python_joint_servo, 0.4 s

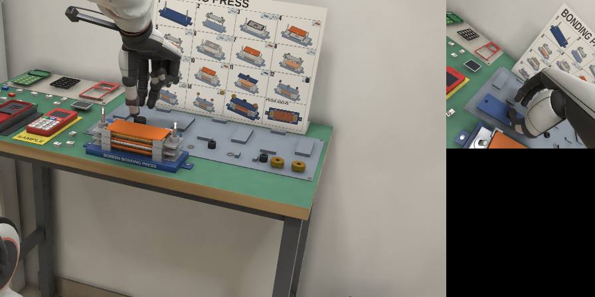R joints 0 1 107 -9 41 -14, 639 30 79, 0 0 -100, 100 4 0, 39, tips 22 36 177, 33 96 178, 9 97 178, -14 57 94, -30 56 85. Torso joints 309. Base. Camera -388 -464 523, 87 25 -43, 32 -94 9
arm.servo_j([-0.008, 0.015, 1.866, -0.154, 0.719, -0.243])
arm.gripper.move(0.039)
arm.move_thumb(0.022, 0.036, 0.177)
arm.move_index(0.033, 0.096, 0.178)
arm.move_middle(0.009, 0.097, 0.178)
arm.move_ring(-0.014, 0.057, 0.094)
arm.move_little(-0.030, 0.056, 0.085)
torso.move(0.309)
base.move(0.000, 0.000, 0.000)

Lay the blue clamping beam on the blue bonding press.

arm.servo_j([-0.007, 0.016, 1.872, -0.149, 0.708, -0.242])
arm.move_index(0.033, 0.095, 0.178)
